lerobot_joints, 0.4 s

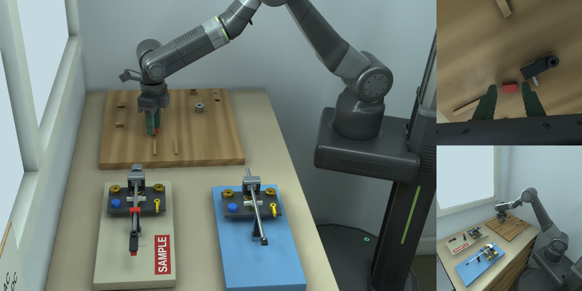R joints -28 55 62 0 63 32, 638 236 51, 0 0 -100, -6 -100 0, 37. Torso joints 462. Base. Camera 162 1512 888, 18 -81 -55, -97 -24 4
{"j1.pos": -28.2, "j2.pos": 54.5, "j3.pos": 62.4, "j4.pos": -0.2, "j5.pos": 63.2, "j6.pos": 31.5, "grip.pos": 34, "t1.pos": 462.2, "forward.pos": 0.0, "left.pos": 0.0, "turn_left.pos": 0.0}

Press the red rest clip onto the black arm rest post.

{"j1.pos": -28.2, "j2.pos": 55.4, "j3.pos": 63.0, "j4.pos": -0.2, "j5.pos": 61.8, "j6.pos": 31.5, "grip.pos": 34, "t1.pos": 462.2, "forward.pos": -0.1, "left.pos": 0.0, "turn_left.pos": 0.0}
